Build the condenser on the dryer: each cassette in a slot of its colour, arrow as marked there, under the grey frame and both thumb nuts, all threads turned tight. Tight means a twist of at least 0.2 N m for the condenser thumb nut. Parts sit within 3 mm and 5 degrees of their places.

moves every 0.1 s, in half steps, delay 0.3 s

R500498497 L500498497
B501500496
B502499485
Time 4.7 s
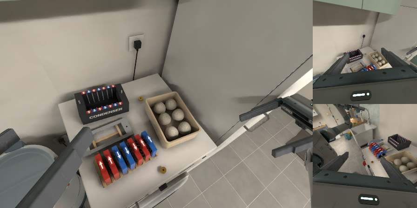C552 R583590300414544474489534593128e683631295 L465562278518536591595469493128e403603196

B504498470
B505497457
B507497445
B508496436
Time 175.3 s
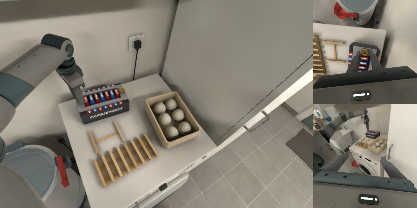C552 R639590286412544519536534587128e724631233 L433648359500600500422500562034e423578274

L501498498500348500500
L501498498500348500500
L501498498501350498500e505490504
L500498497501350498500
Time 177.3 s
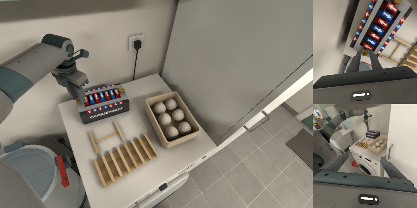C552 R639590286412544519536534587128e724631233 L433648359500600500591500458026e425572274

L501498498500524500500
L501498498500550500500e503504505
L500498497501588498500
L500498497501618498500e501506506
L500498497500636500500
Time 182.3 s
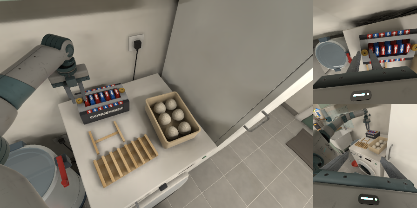C552 R639590286412544519536534587128e724631233 L433649359500600500583500557033e423580274

L500498497500348500500
L500498497500350500500e503494500
L500498497500350500500
L500498497500350500500
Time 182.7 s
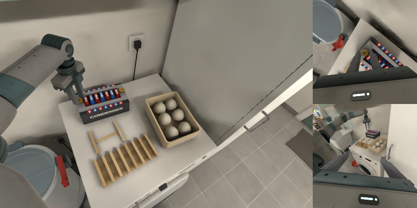C552 R639590286412544519536534587128e724631233 L433649359500600500514500599033e423579274

L501498498500348500500e506492508
L500498497500348500500
L500498497500348500500
L500498497500350500500e506490505
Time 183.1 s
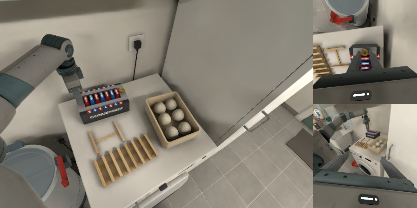C552 R639590286412544519536534587128e724631233 L433649359500600500437500578033e423578274

L500498497500350500500
L501498498500350500500
L501498498500348500500e506492505
L501498498500348500500
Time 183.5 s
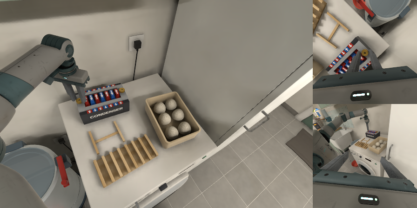C552 R639590286412544519536534587128e724631233 L433649359500600500400500495033e423576274

L500498497500348500500
L500500497500350500500e506492505
L500498497501350498500
L500498497501350498500
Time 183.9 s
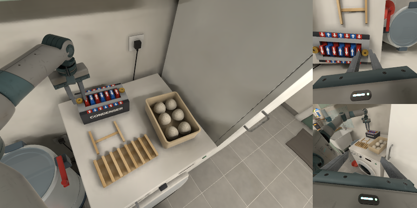C552 R639590286412544519536534587128e724631233 L433649359500600500429500430033e424575274

L500498497500348500500e506490502
L498498499500348500500
L500498500500352500500e509486505
L500498497500372500500
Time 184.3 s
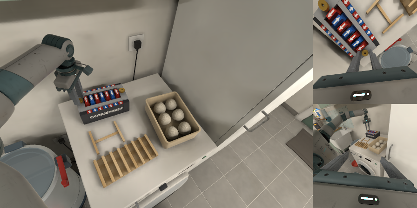C552 R639590286412544519536534587128e724631233 L433649359500600500514500401033e424574274

L500498497500398500500
L500498497500434500500
hold
hold
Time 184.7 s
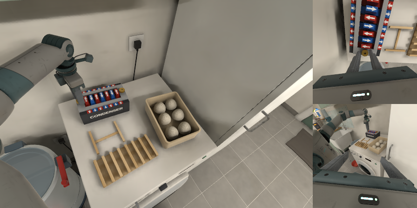C552 R639590286412544519536534587128e724631233 L433649359500600500579500439033e425572274

L500498497502496501478
hold
hold
L500498497500500500500
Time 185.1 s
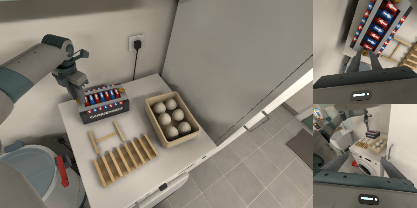C552 R639590286412544519536534587128e724631233 L433649359500600500590500457033e425572274

L500498497500502500500
L500498497500514500500
L500498497500532500500
L500498497500570500500e503502505
L500498497500606500500
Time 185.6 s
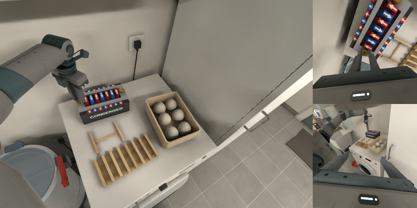C552 R639590286412544519536534587128e724631233 L433649359500600500590500457025e425572274

L500498497500632500500
L500498497500644500500e502508507
L500498497500648500500
L498498499500650500500
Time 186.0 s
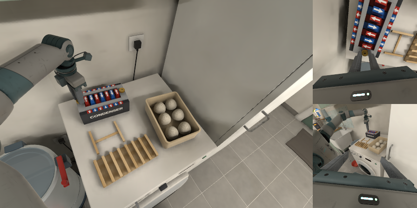C552 R639590286412544519536534587128e724631233 L433649359500600500566500425025e424573274

L498498499500650500500
L498498499500650500500e502510504
L498498499500650500500
L498498499502652501500
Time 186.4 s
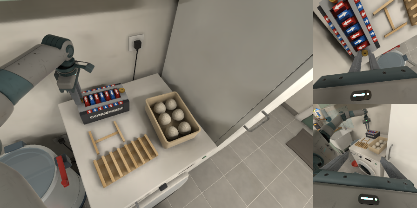C552 R639590286412544519536534587128e724631233 L433649358500600500492500400025e424575274

L500498500502652501500e502508504
L500498500502652501500
L500498500500652500500
L500498500500650500500e503506503
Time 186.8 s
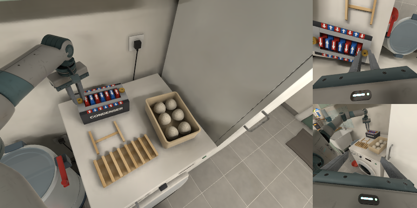C552 R639590286412544519536534587128e724631233 L433649358500600500428500431025e424576274

L500498500500650500500
L500498500501650498500
L500498500501652498500e502508504
L500498500501652498500
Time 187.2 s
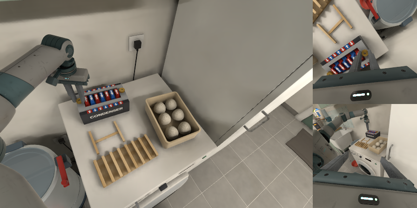C552 R639590286412544519536534587128e724631233 L433649358500600500400500507025e423577274

L500498500500652500500
L500498500502652501500e502506504
L501498498502652501500
L501498498500646500500
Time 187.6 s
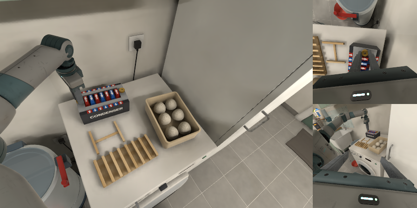C552 R639590286412544519536534587128e724631233 L432649358500600500438500578025e423578274

L501498498500618500500e503504505
L501498498501586498500
L501498498500550500500
hold
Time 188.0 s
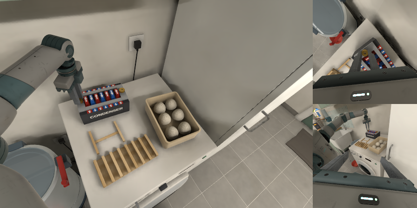C552 R639590286412544519536534587128e724631233 L432649358500600500515500599025e423580274

L501498498500512500500
hold
hold
hold
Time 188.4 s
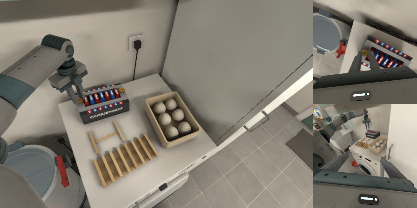C552 R639590286412544519536534587128e724631234 L433649358500600500549500587025e423580274

L501498498500504500519
hold
hold
hold
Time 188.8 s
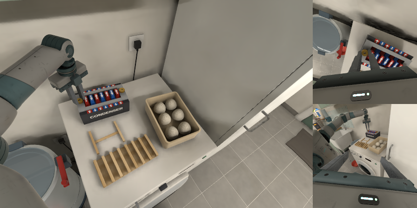C552 R639590286412544519536534587128e724631234 L433649358500600500550500586025e423580274

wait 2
L498490499
L498476499500500500526
L500446497
L505416494
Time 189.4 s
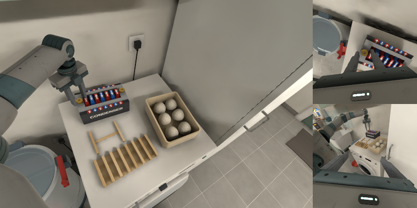C552 R639590286412544519536534587128e724631233 L433649359500600500552500586044e423580274

L519398487e507456495
L536396478e505452491
L555420467e500460487
L570448459e494474482
